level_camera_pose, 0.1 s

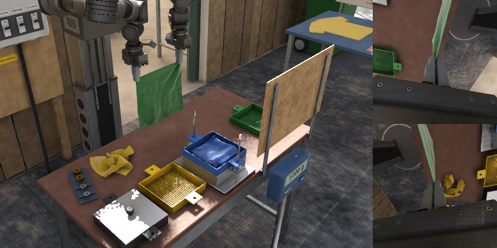R -203 742 1466, 0 100 -1, 72 -1 -70, 2. L -27 742 1649, 0 100 0, -72 0 69, 2. Base. Camera 1049, 0 55 83, 100 -1 0
R449686617500600499572499430002 L493686662500600500428500569002 B500500500

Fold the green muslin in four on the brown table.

R449686616500600499572499430000 L493686662500600500428500569000
